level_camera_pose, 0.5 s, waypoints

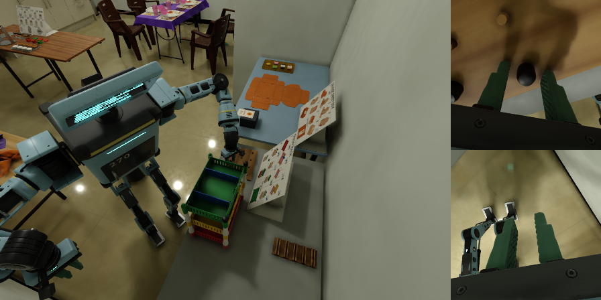R -457 713 146, 0 100 1, -70 1 -71, 22. L 30 1041 819, 0 100 -1, -80 -1 -60, 37. Base. Camera 1070, 0 75 66, 100 0 0
R386678286500600501430501429022 L507760455500600499420499440037 B500500500

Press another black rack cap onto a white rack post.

L507761455499600499420499440000
